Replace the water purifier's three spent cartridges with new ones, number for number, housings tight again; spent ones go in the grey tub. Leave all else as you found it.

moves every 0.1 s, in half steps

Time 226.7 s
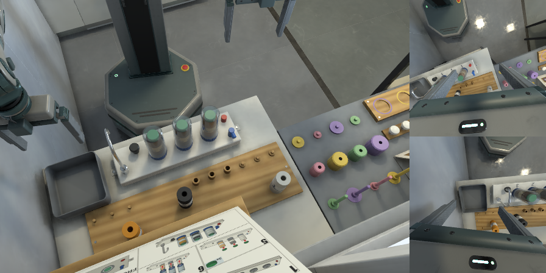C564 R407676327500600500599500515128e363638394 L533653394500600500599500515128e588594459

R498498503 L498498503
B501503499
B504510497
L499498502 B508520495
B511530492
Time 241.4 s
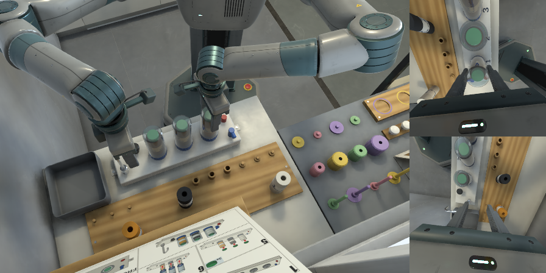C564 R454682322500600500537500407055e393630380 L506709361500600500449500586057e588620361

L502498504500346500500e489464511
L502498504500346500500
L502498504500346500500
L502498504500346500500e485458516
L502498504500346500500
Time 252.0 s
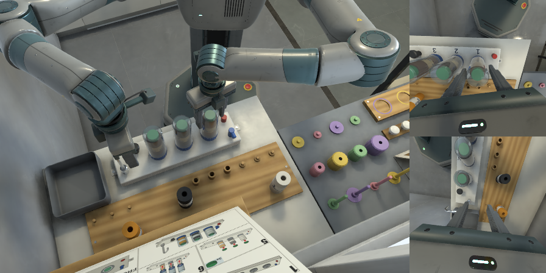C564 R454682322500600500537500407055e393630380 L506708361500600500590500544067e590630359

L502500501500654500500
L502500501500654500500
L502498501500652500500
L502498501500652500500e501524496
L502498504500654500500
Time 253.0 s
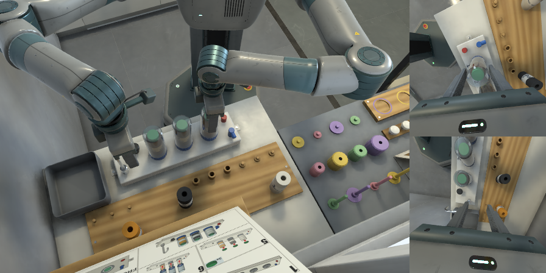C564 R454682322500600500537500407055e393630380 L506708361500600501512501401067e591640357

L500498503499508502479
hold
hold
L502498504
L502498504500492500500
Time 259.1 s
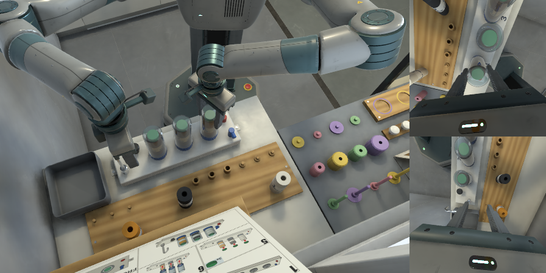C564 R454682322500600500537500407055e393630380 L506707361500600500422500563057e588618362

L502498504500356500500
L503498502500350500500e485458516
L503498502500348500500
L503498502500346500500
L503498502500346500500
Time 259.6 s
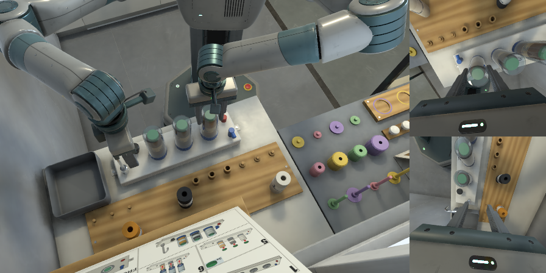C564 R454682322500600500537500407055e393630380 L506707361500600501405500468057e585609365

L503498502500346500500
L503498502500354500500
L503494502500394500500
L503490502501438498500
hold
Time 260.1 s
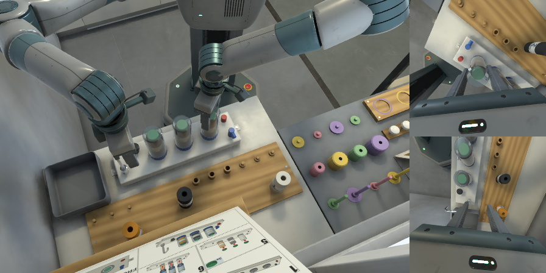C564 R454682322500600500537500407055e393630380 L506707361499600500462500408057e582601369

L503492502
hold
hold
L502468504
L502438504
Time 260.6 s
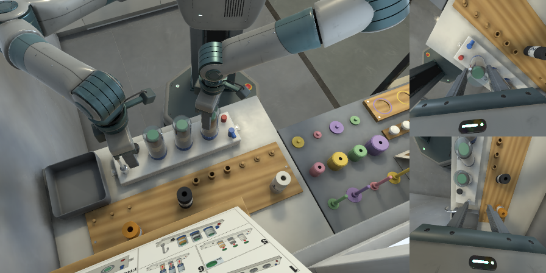C564 R454682322500600500537500407055e393630380 L506705361500600501465500406057e582600370

L503404502
L502384501
L502374501
L505372504
L518376509
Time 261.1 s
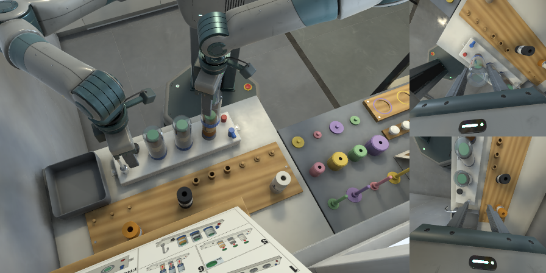C564 R454682322500600500537500407055e393630380 L506682361500600501465500406057e586591376

R506498505 L541386516
R527502521 L574418529e574462544
R552508540 L604452542
R582514560 L625480551
R601520575 L635494553
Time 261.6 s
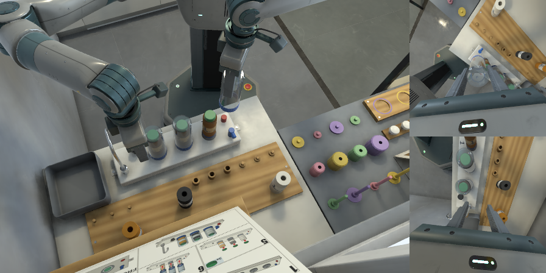C564 R462683328500600499537500407055e394630379 L522670368499600500465500406057e601584385

R614522585 L637498555
R619524588 L637500555
R617524590e556494467 L636500556
R619524591 L637502555
R617524590 L637502555
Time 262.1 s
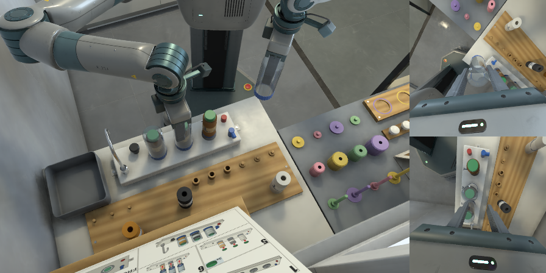C564 R485688345499600499537499407055e404629373 L549670378499600500465500406057e628587397

R617526590 L633502554
R613536586 L615500548e606540572
R603548579 L594500539
R577562561 L559500525500500497500
R546568538
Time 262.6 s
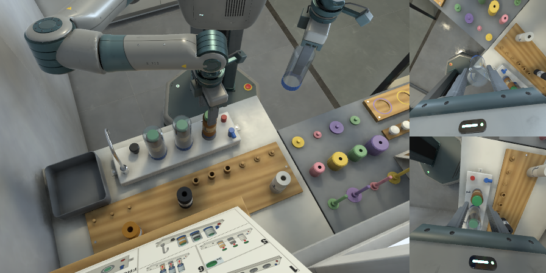C564 R505697360499600499537500407055e419630366 L569670386499600500465500406057e649595411

R521552519
hold
hold
hold
hold
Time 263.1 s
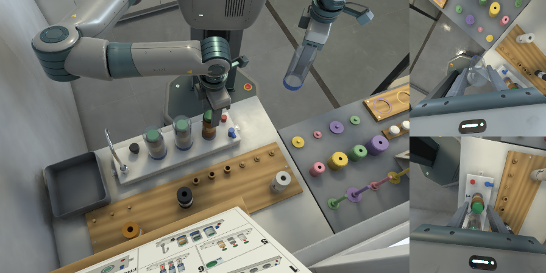C564 R506702361500600500537500407055e422633364 L569670386500600500465500406057e649595412

hold
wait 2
R496498502
R494500501 L496496502
hold
R496500502
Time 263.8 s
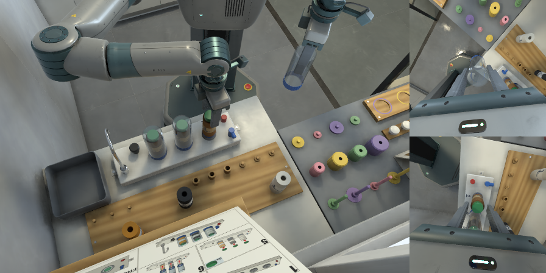C564 R506703361500600500537500407055e421634364 L569670386500600500465500406057e649595412

hold
hold
L498498503
hold
R499498502500500500469
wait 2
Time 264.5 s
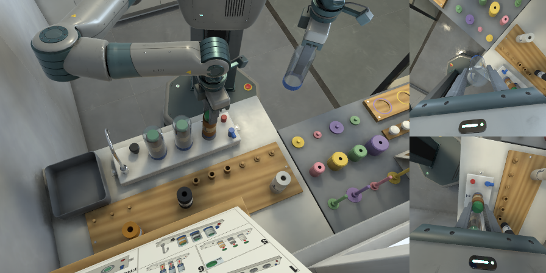C564 R506703361500600500537500407033e421634364 L569670386500600500465500406057e649595412

hold
R500486500
R502464494501500498500
R509448475
R523448440
R535470408
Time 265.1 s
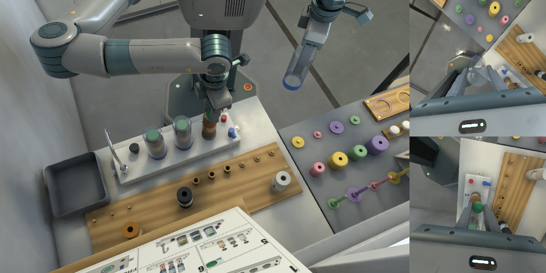C564 R507697358500600501537500407033e423631364 L569670386500600500465500406057e649595412

R544506387
R544546383e564532476
R542578389
R539598396
R535608401
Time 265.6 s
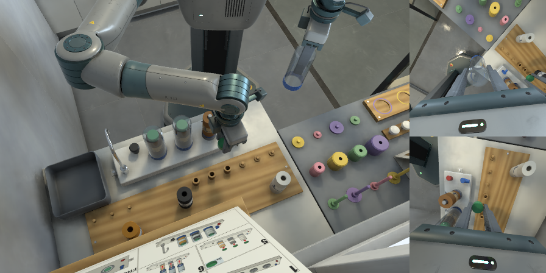C564 R516704336500600502537502407033e435637360 L569670386500600500465500406057e649595412

R536614404
R535618406
R533618414
R524618433
R517604455e544566496
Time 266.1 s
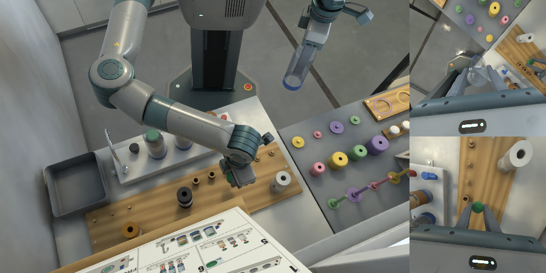C564 R523727318500600502537502407033e448652357 L569670386500600500465500406057e649595412

R507582478e527548498
R502552491
R498526499
R499510502
hold
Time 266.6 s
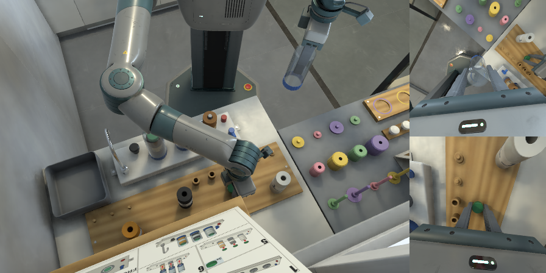C564 R524738315500600500537500407033e451658356 L569670386500600500465500406057e649595412

R499500502
hold
hold
R499498502500500500519
hold
hold
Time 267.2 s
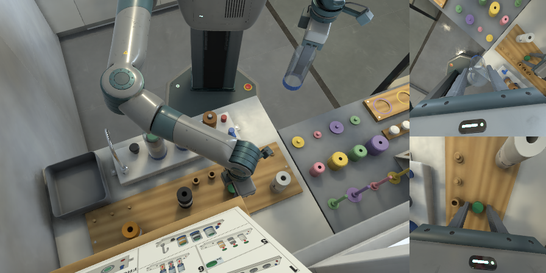C564 R525738315500600500537500407052e451658356 L569670386500600500465500406057e649595412

hold
R498484503
R497456508
R491424518500500500503
R484398538
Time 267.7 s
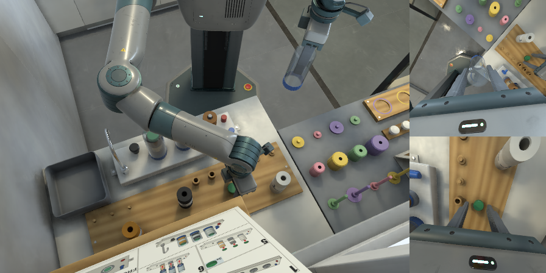C564 R524731316500600500537500407055e450655356 L569670386500600500465500406057e649595412

R475386559500500500503e452432506
R469382577e441426511
R463384588500500500503e436428514
R462386592e442430516
R461392596502500501503e441432521
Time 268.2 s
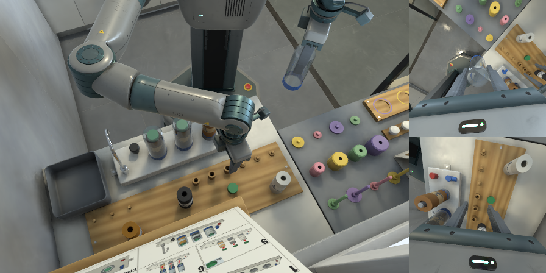C564 R518709331500600499537499407064e438641358 L569670386500600500465500406057e649595412

R459400602
R455416614503500500500
R449440625
R449478625
R455528612
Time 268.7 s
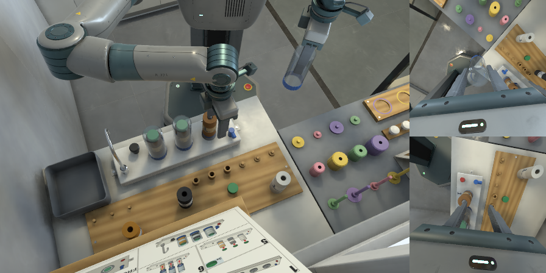C564 R509697353501600499537499407064e426631363 L569670386500600500465500406057e649595412

R466564587
R479582554
R489572527
R496548512
hold
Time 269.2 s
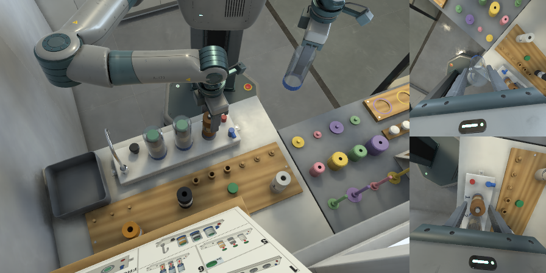C564 R506709361500600500537500407064e421638363 L569670386500600500465500406057e649595412

hold
hold
hold
R498500499
R498500499499500502471
hold
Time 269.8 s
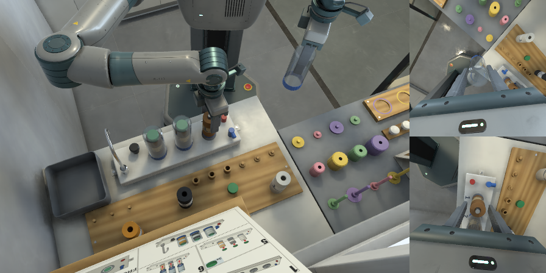C564 R506710361500600500537500407056e421639363 L569670386500600500465500406057e649595412

hold
hold
R499494502
R499468502
R499436502e497458508
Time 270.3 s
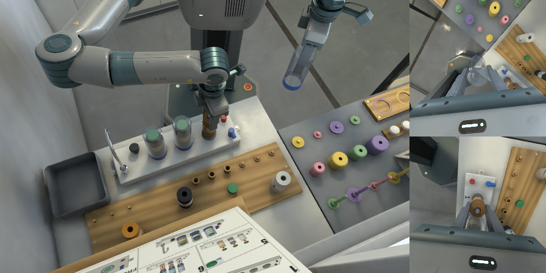C564 R506709361500600500537500407043e421638363 L569670386500600500465500406057e649595412

R499402502
R498380503
R498370503
R490368500
R466380489
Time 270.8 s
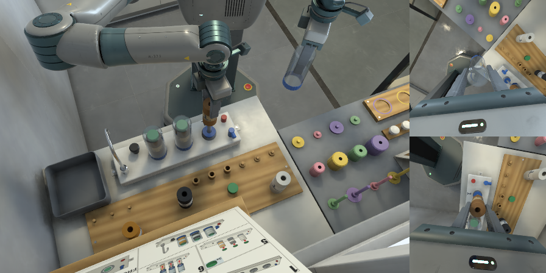C564 R506688361500600500537500407043e421625366 L569670386500600500465500406057e649595412

R435398476
R402426463
R380450453
R366466448
R363474445
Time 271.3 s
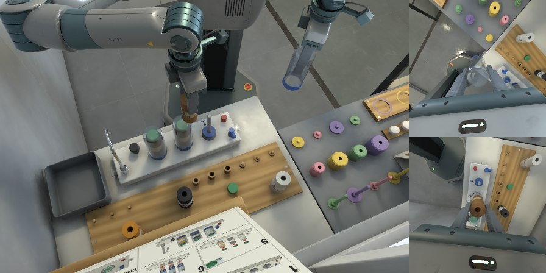C564 R488673353500600500537500407043e407621374 L568670386500600500465500406057e649595412

R360478446e413512551
R360478446e418492561
R360478446e425488561
R361478444
R361480444
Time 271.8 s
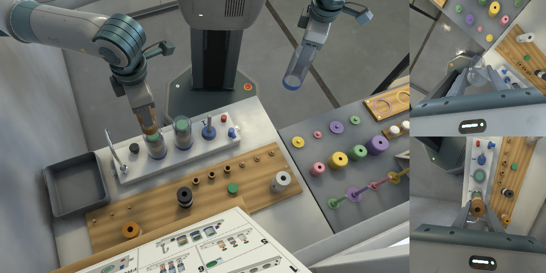C564 R461669342500600501537500407043e391621385 L568670386500600500465500406057e649595412

R361484444
R361490444e454502543
R361498444e461498541
R366516445e466504534
R372540450
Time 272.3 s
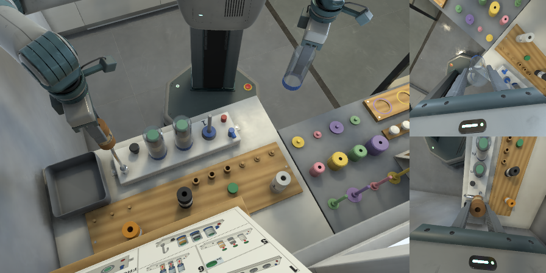C564 R435668330500600501537500407043e381622393 L568670386500600500465500406057e649595412

R384570454
R396592458
R406606461
R410612463497500500500
R411612465
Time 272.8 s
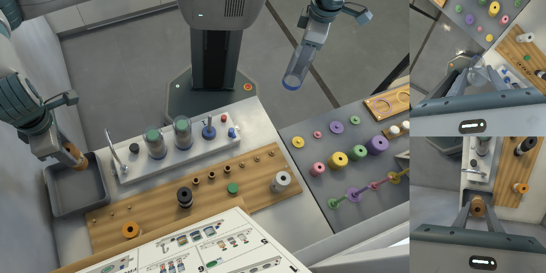C564 R414685321500600501537500407043e376632396 L568670386500600500465500406057e649595412

R413610466e485552503
R423596469e492540501
R438578475
R461550485
hold
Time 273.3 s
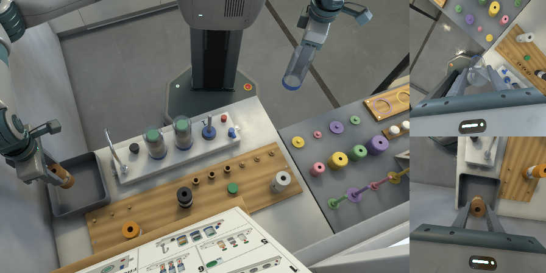C564 R399704315500600500537500407043e373640396 L568670386500600500465500406057e649595412

R493506500
hold
hold
R502498501
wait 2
R503496502
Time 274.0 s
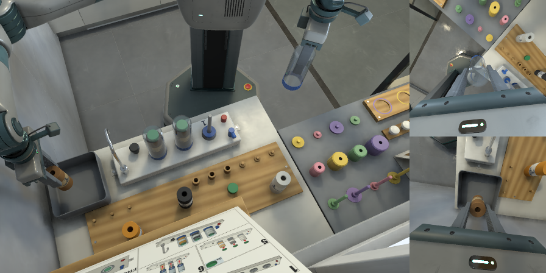C564 R398705314500600500537500407043e373641396 L568670386500600500465500406057e649595412

R506496502
hold
hold
hold
hold
R499528504
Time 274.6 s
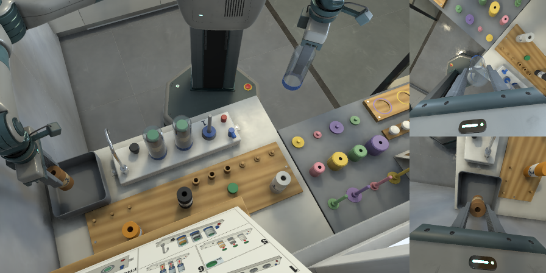C564 R399705314500600500537500407043e373641396 L568670386500600500465500406057e649595412

R499560504
R498590506
R499596504
R500578503500500500500
R500554503500500500515
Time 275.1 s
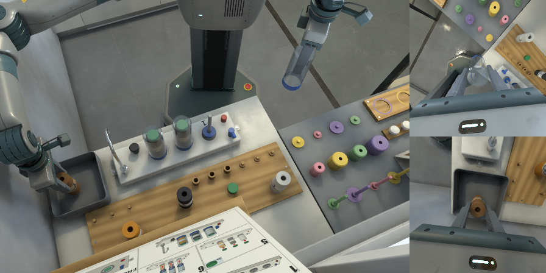C564 R399721315500600500537500407043e372648396 L568670386500600500465500406057e649595412

R500530503
hold
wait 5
R500496503
hold
hold
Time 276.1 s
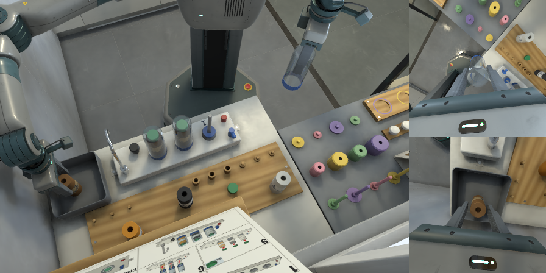C564 R398723315500600500537500407058e372650396 L568670386500600500465500406057e649595412

R502464501e504478498
R506432502
R527398501
R553384503500500500504
R583384503
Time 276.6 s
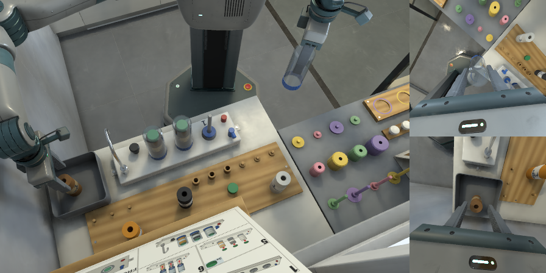C564 R403709315500600500537500407062e373644396 L568670386500600500465500406057e649595412

R606394503502500501503
R619402503e547450458
R626408503e555446454
R629412503
R633420504
